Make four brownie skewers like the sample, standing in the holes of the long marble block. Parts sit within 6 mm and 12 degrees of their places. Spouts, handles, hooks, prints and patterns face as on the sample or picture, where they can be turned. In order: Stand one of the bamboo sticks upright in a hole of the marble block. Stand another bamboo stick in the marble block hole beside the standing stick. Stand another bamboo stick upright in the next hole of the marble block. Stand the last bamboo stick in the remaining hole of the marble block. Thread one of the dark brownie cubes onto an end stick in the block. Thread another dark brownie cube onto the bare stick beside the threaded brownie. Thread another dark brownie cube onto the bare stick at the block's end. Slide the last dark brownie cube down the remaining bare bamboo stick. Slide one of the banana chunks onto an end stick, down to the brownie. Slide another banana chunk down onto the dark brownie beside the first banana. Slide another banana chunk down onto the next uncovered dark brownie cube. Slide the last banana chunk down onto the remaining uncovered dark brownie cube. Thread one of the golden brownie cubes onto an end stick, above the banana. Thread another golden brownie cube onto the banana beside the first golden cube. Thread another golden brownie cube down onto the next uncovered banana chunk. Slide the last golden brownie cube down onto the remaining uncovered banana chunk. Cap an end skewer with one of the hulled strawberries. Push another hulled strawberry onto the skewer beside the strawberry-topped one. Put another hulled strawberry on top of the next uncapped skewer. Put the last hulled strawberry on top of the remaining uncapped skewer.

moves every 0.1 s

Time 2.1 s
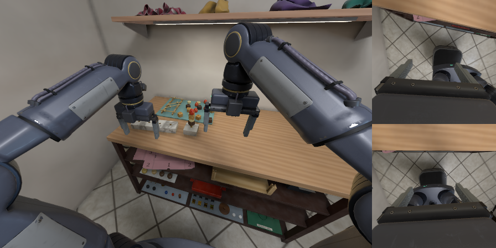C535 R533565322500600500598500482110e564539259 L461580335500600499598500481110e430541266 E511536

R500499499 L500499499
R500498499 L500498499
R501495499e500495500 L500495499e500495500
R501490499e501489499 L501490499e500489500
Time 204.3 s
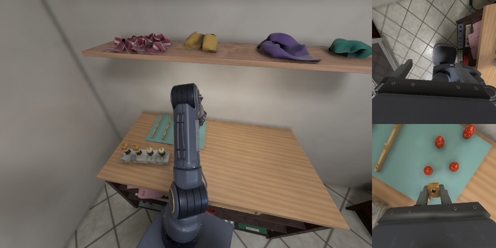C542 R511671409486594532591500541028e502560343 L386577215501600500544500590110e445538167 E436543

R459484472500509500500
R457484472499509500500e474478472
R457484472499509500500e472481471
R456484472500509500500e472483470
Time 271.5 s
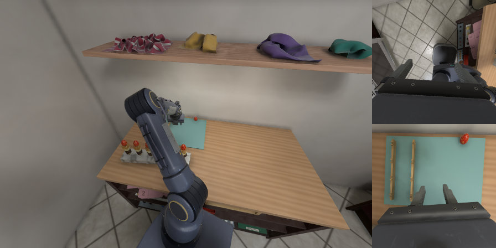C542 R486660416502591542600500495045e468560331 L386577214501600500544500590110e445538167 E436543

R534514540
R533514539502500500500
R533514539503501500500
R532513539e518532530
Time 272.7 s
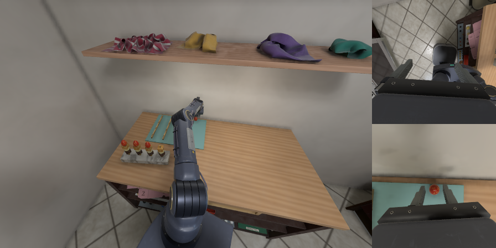C542 R524680464503587549600500494045e498605364 L386577214501600500544500590110e445538167 E436543

hold
R499499499501500500500
R499499499
hold
hold
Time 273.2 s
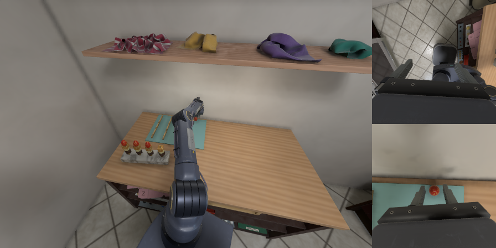C542 R524680465503587550600500494045e498605365 L386577214501600500544500590110e445538167 E436543

hold
R500497498
hold
R500498498
hold
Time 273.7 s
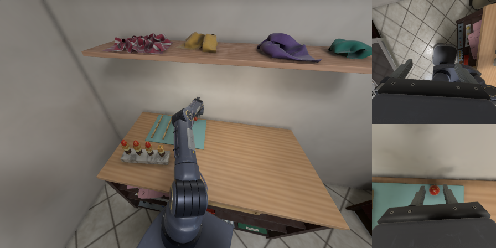C542 R524680464503587550600500494045e498605364 L386577214501600500544500590110e445538167 E436543

hold
R500510498
R500520498
R501524498
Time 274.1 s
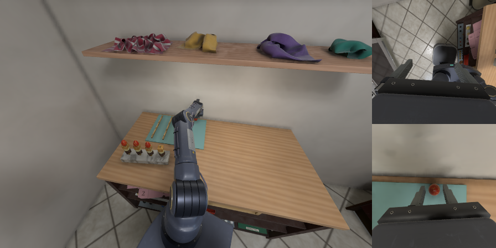C542 R524685464503587550600500494045e498607365 L386577214501600500544500590110e445538167 E436543

R500521498
R500513498
hold
hold
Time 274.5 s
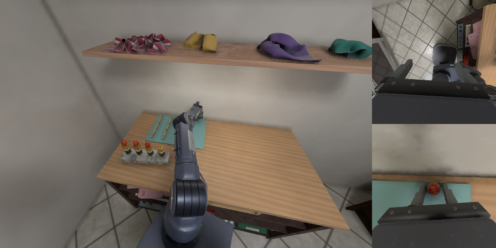C542 R524690464503587550600500494045e499611365 L386577214501600500544500590110e445538167 E436543

R500498499500500501484
hold
hold
hold
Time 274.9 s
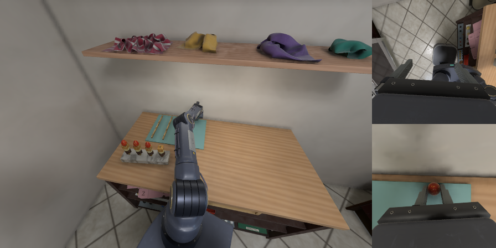C542 R524690464503587550600501494031e499611365 L386577214501600500544500590110e445538167 E436543

hold
hold
R501497499
R500485498
R498473494501501500500
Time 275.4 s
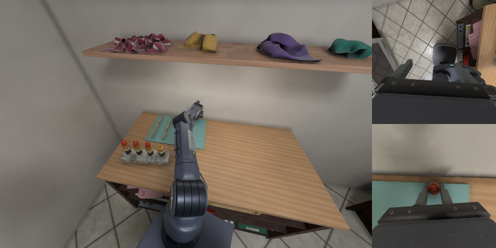C542 R524688464503587550600500494031e499610365 L386577214501600500544500590110e445538167 E436543

R489467482e475459491
R480471468500502500500e466451485
R475476459500503499500
R473482454500504499500
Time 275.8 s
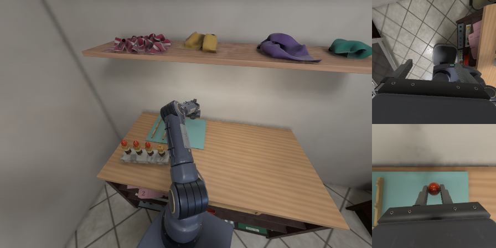C542 R515676450505586550600500490031e487590359 L386577214501600500544500590110e445538167 E436543

R473484453499503500500
R473485453499503500500
R473485454500503500500
R472485454500503500500
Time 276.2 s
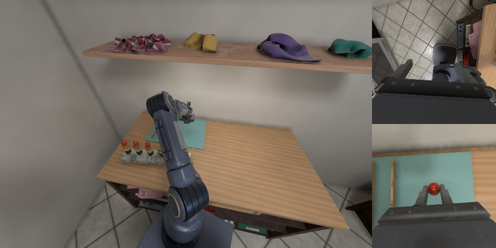C542 R503670431507586550599501486031e478571347 L386577215501600500544500590110e445538167 E436543

R473485454499503500500
R473485455499504500500e475476465
R472485454500504500500e472479461
R472485454500503500500
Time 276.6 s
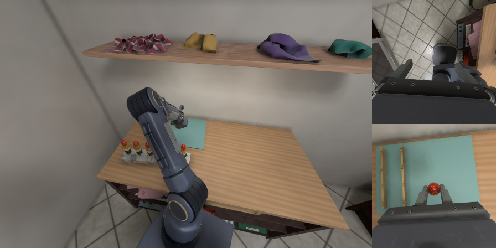C542 R492664411509587549598501481031e470559332 L386577215501600500544500590110e445538167 E436543

R473485455500503500500
R474485456500503499500
R473485455500503499500
R473485455500504500500
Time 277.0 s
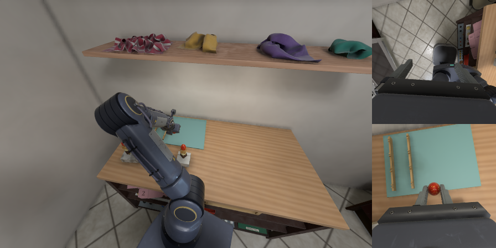C542 R480658393511586549597500477031e459554312 L386577215501600500544500590110e445538167 E436543

R472485455500504500500
R472485455500503500500e468510436
R473485456500503500500e472514434
R474486458500503500500
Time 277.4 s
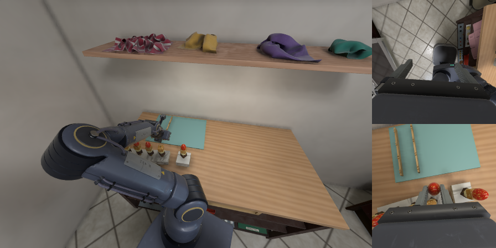C542 R468651374514586549596501472031e447556285 L386577215501600500544500590110e445538167 E436543

R479489465500503500500
R485492474
R493495487
R498498496
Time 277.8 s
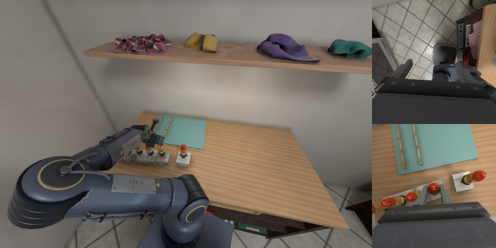C542 R463648364515586548595501470031e444561268 L386577215501600500544500590110e445538167 E436543

hold
hold
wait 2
R501501501
R501501502
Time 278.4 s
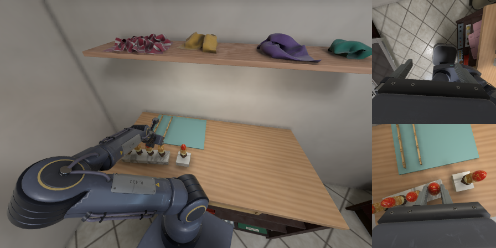C542 R462648365515586548595500470031e443561268 L386577215501600500544500590110e445538167 E436543

hold
hold
hold
R501505499
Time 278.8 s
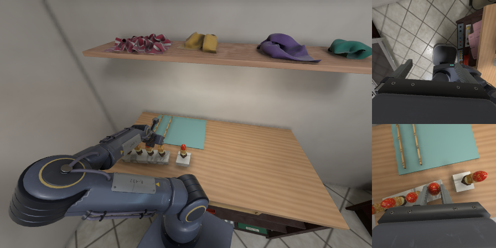C542 R462649365515586548595501470031e443561269 L386577215501600500544500590110e445538167 E436543

R501511498
R501512499
R501510500
R501509500
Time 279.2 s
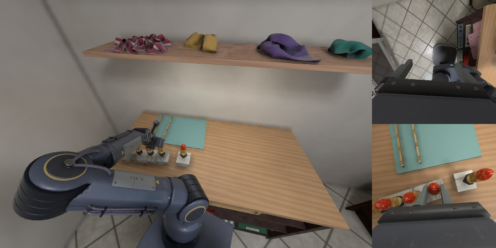C542 R462654365515586548595500470031e442561271 L386577215501600500544500590110e445538167 E436543

R501509499
R502509500
R502511500
R501510500
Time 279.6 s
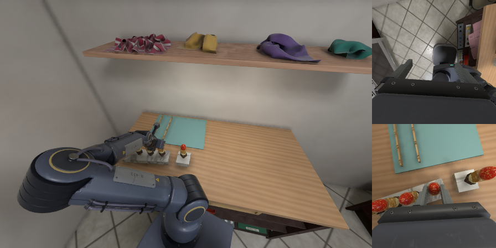C542 R463657365515586549595501470031e442562274 L386577215501600500544500590110e445538167 E436543

R501508500499500500500
R501505500
hold
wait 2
R501500500500500500500
